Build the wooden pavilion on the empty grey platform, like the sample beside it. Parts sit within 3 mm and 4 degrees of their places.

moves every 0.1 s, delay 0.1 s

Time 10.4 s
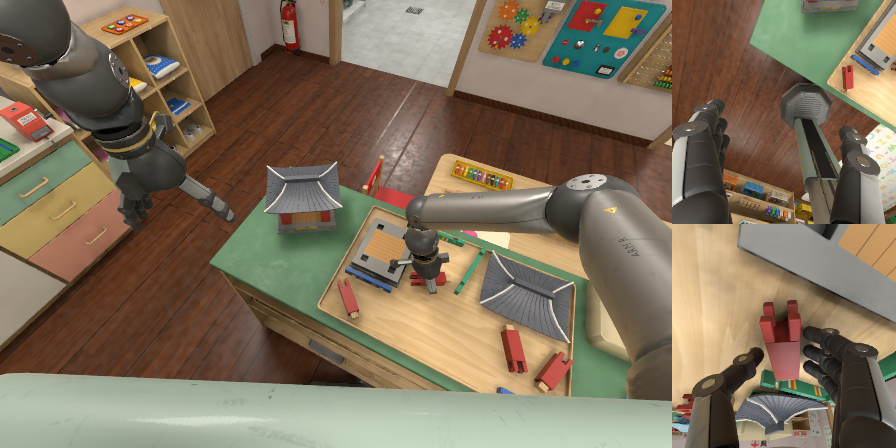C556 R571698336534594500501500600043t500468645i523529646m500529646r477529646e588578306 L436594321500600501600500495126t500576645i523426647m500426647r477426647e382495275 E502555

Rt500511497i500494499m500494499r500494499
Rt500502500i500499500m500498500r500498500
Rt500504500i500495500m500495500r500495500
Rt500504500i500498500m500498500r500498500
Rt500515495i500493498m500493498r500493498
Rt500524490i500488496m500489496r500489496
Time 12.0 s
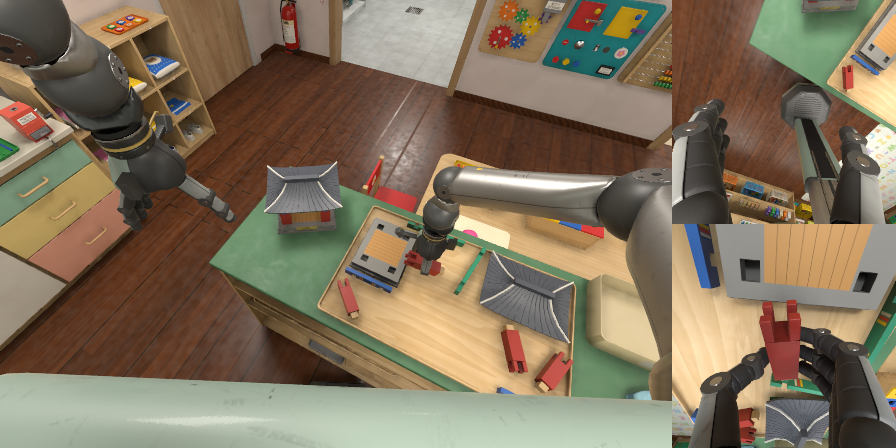C556 R565685344506600498538499593026t500478644i523522646m500522646r477522646e601571302 L436594321501600501600500495126t500576645i523426647m500426647r477426647e382495275 E502555

R481487520513532522500e533517469
R481489520516531520500e530527463
R482491519518530517500e523536459
R483492518518529514500t500521492i500488496m500488496r500488496e513545457
R483493518519529512500e504546459
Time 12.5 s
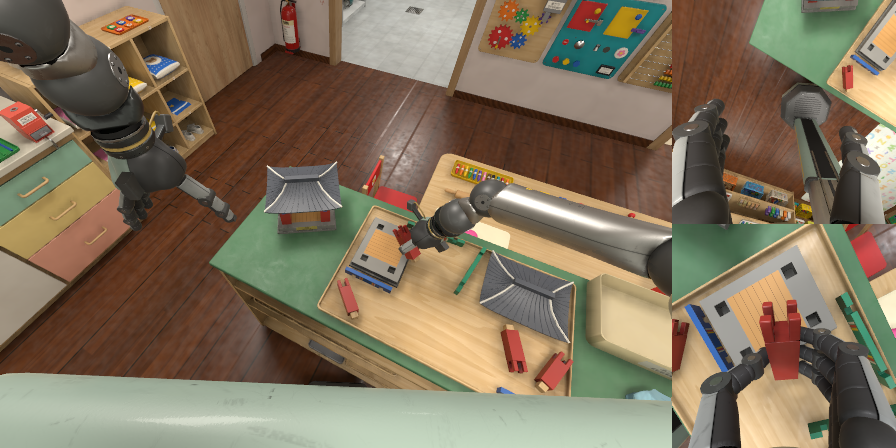C556 R554680356479593531582500557026t500478644i523522646m500522646r477522646e616581285 L436594321500600501600500495126t500576645i523426647m500426647r477426647e382495275 E502555

R482493518521530510500e496545462
R482494517521528507500e487544468
R483495514519525504500e478542475
R484497512518523503500e472536485
R485498511517522501500e467526502
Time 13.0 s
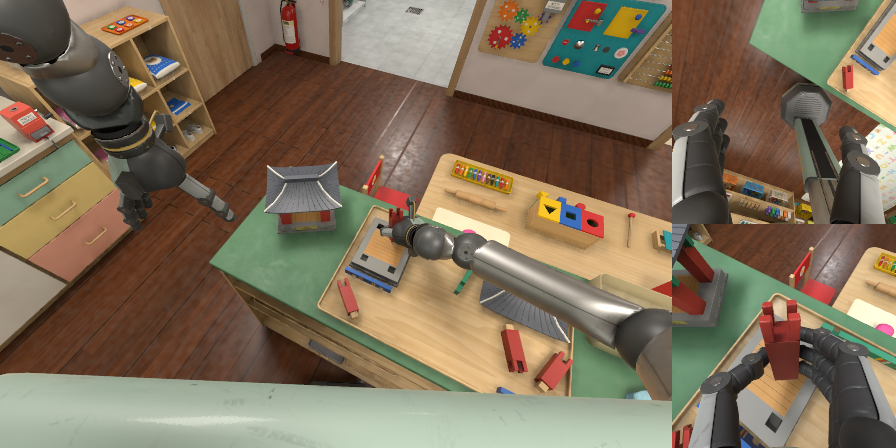C556 R546676367493572569599500511026t500478644i523522646m500522646r477522646e613604267 L436594321500600501600500495126t500576645i523426647m500426647r477426647e382495275 E502555

R486499511516522499500e460519517
R485499512517522498500e449516528
R484501512517522496500e436515532
R483501512516520495500e428513529
R485501510513518495500e428509521
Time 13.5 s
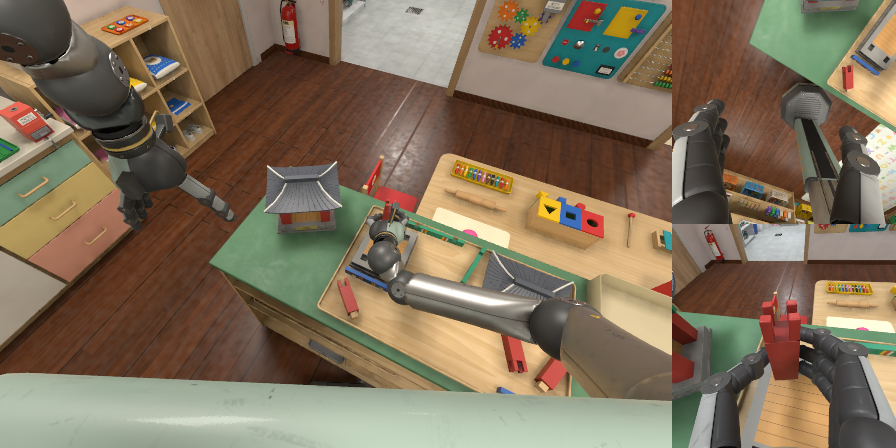C556 R540676374525549584596500471026t500478644i523522646m500522646r477522646e590615276 L436594321500600501600500495126t500576645i523426647m500426647r477426647e382495275 E502555

R488501507510514496500
R491502504507509497500
R495502502504505498500
R499502500502503499500
R500501499
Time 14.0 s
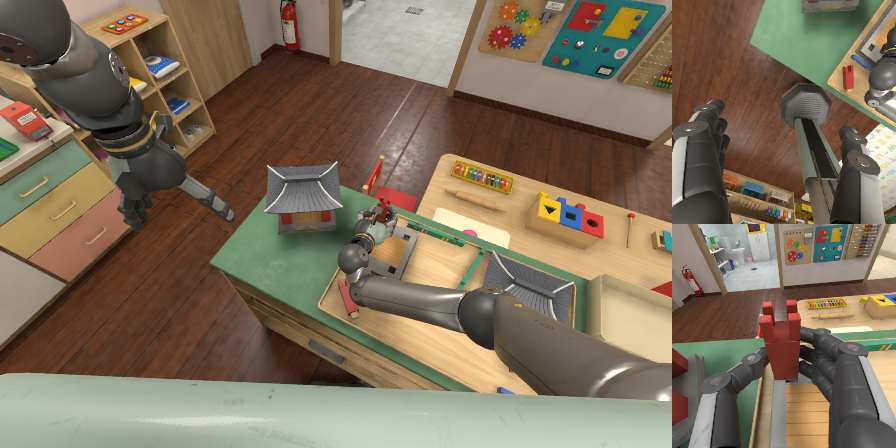C556 R536677378543535583589500454026t500478644i523522646m500522646r477522646e564618282 L436594321501600501600500495126t500576645i523426647m500426647r477426647e383495275 E502555

hold
R500500499500500499500
hold
hold
hold
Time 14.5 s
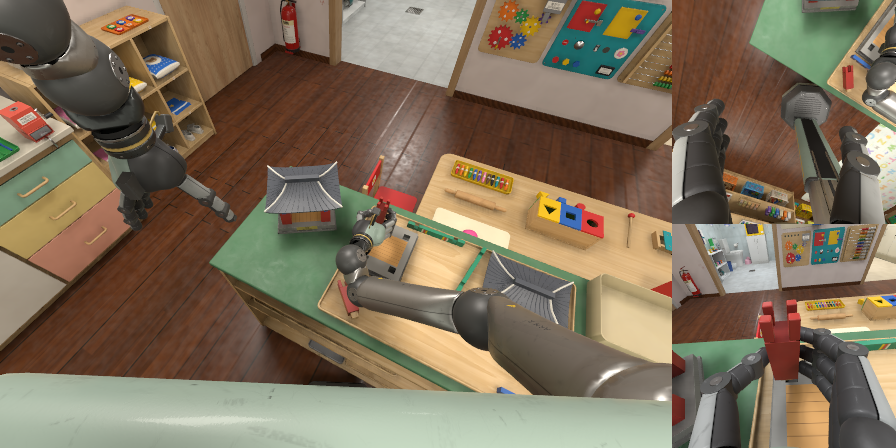C556 R536677378544534583588499453026t500478644i523522646m500522646r477522646e561618281 L436594321501600501600500495126t500576645i523426647m500426647r477426647e383495275 E502555

hold
R502501500
R503503500501501500500
R503503500
R503503500500501500500
R504503501500501500500
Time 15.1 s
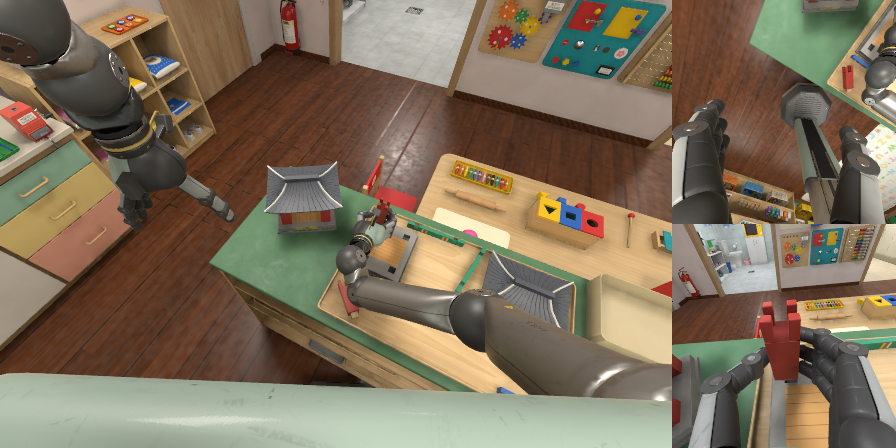C556 R537679379545534583588500452026t500478644i523522646m500522646r477522646e560619281 L436594321501600501600500495126t500576645i523426647m500426647r477426647e383495275 E502555

R504504501
R504504501500501500500
R504503500
R503503500501501500500
R503504500
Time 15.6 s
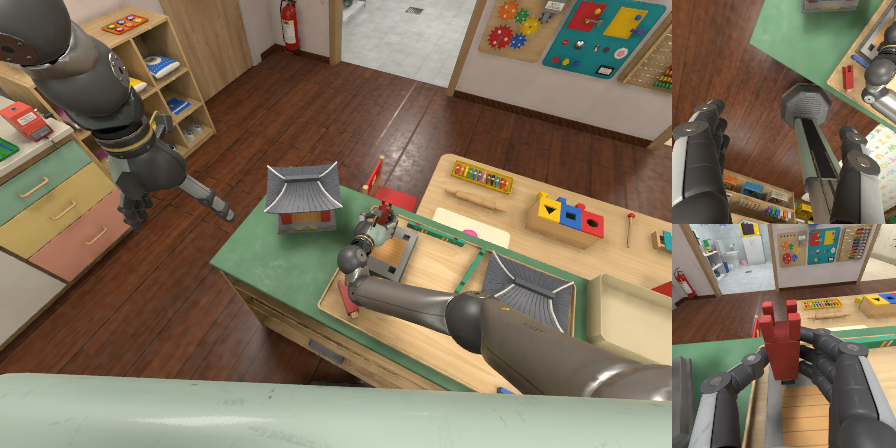C556 R538681379546534582587500451026t500478644i523522646m500522646r477522646e558619280 L436594321501600501600500495126t500576645i523426647m500426647r477426647e383495275 E502555

R502504499
R501504499
R501505498
R501507498
R501499499
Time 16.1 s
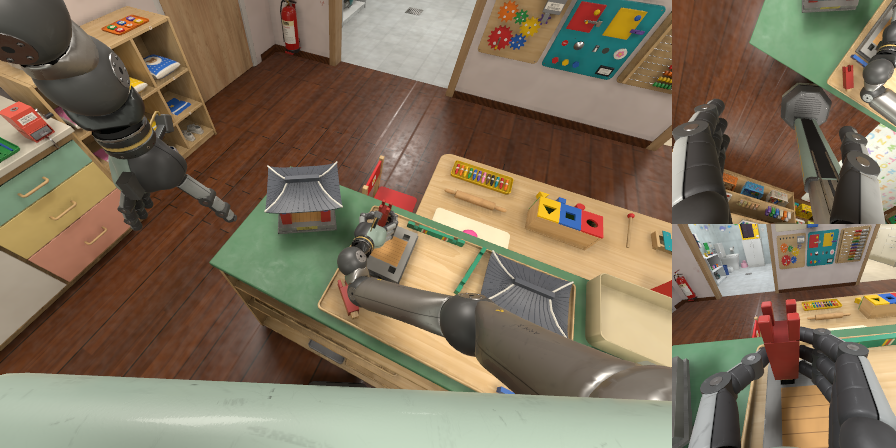C556 R539683380547532582587500450026t500478644i523521646m500521646r477522646e556619280 L436594321501600501600499495126t500576645i523426647m500426647r477426647e383495276 E502555

hold
hold
hold
hold
hold
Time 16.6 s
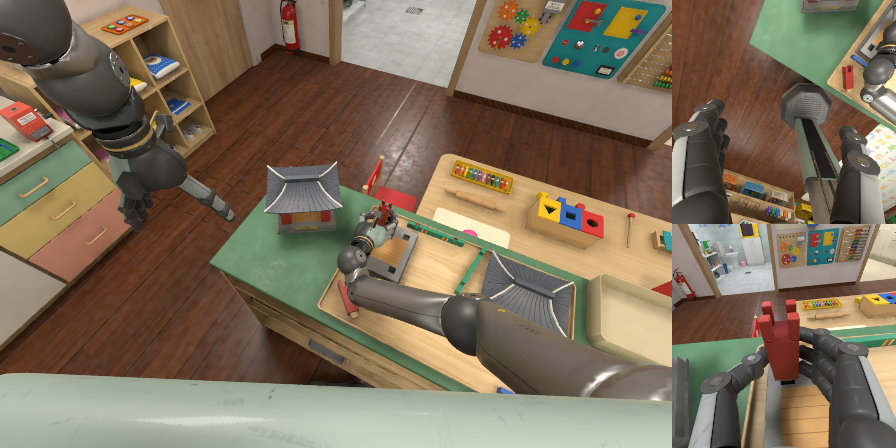C556 R539683380547533582587500450026t500478644i523521646m500521646r477522646e556619280 L436594321500600501600500495126t500576645i523426647m500426647r477426647e383495275 E502555

R502496499
R502493499
R501493498
R501495496501500501500
R500496496
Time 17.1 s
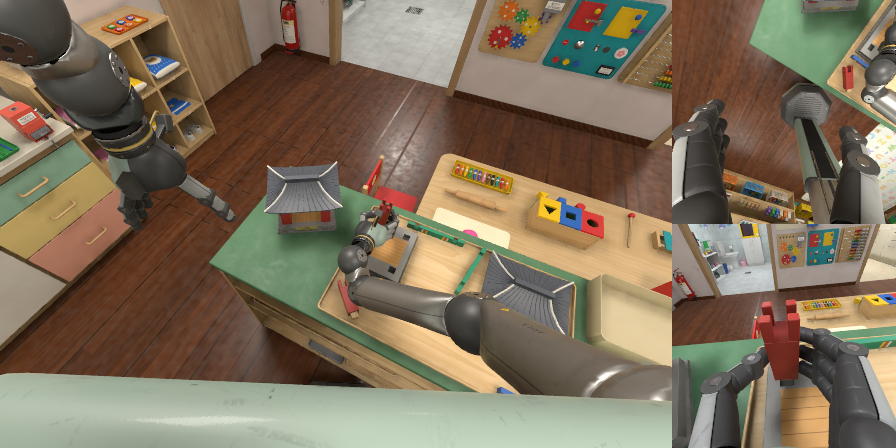C556 R539681379547533582587500450026t500477644i523521646m500521646r477522646e558619280 L436594321500600501600500495126t500576645i523426647m500426647r477426647e382495275 E502555

R501498497501500501500
R500499498
R501499498
hold
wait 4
R500501499
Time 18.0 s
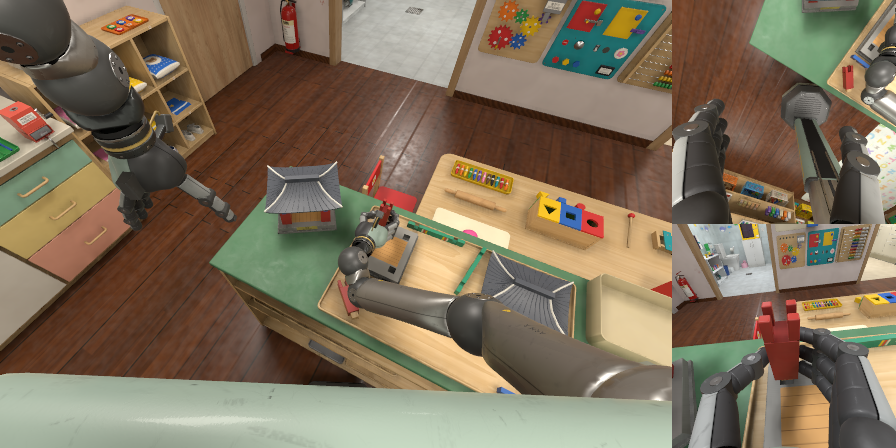C556 R539680379546533582587501450026t500477644i523521646m500521646r477522646e559619280 L436594321501600501600500495126t500576645i523426647m500426647r477426647e383495275 E502555

R499503499499499500500
R499505499
R501504499
R501504498
R501504499
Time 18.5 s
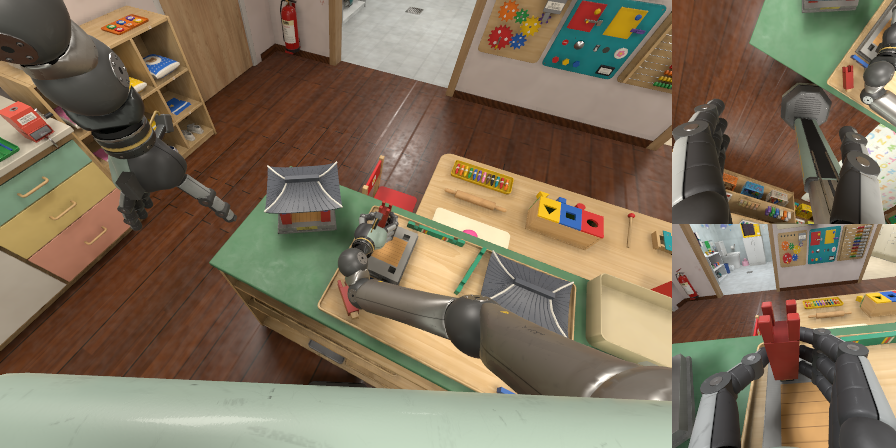C556 R538683379546533582587501451026t500477644i523521646m500521646r477522646e558620279 L436594321501600501600500495126t500576645i523426647m500426647r477426647e383495275 E502555

R500504499
R501504499
R501504499
R501504499
R501504499
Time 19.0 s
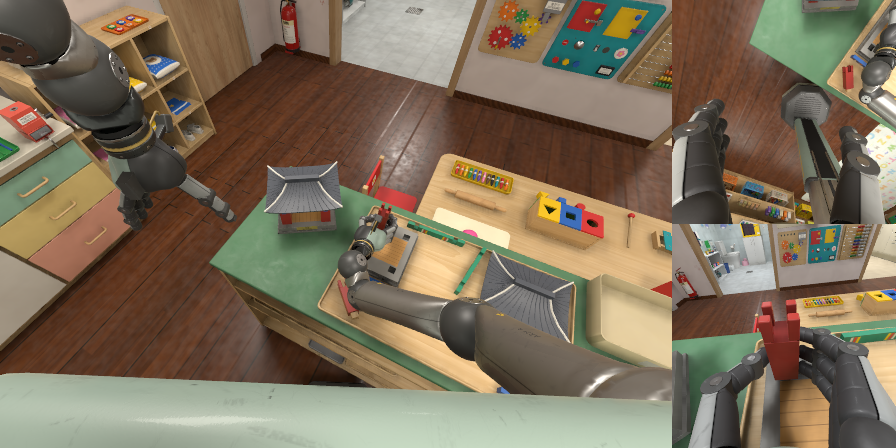C556 R538686379546533582587501451026t500477644i523521646m500521646r477522646e556620278 L436594321501600501600500495126t500576645i523426647m500426647r477426647e383495275 E502555

R500504499
R501503498
R501502498
hold
hold
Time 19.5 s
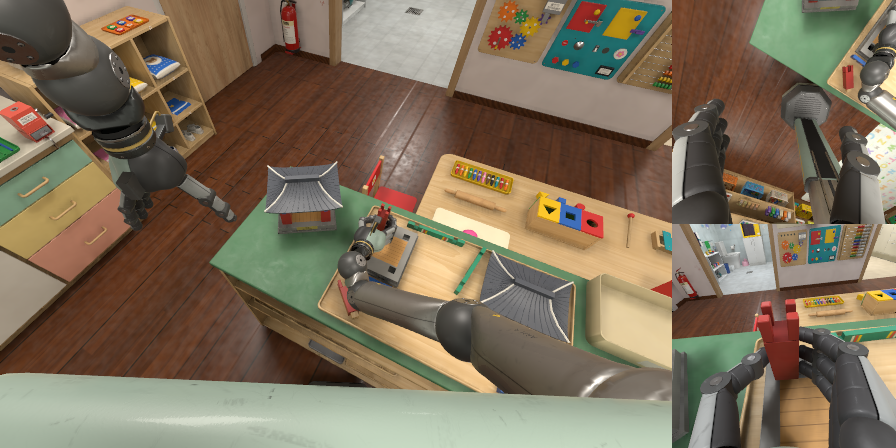C556 R538687379546533582587501451026t500478644i523521646m500521646r477522646e554621278 L436594321501600501600500495126t500576645i523426647m500426647r477426647e383495276 E502555

Rt500513496i500493498m500492498r500492498
R501501498t500502500i500499500m500499500r500499500
Rt500499500i500501500m500501500r500501500
R501500498
Rt500500499i500501500m500501500r500501500
R501498498t500499500i500501500m500501500
R500497496t500496500i500504500m500504500r500504500
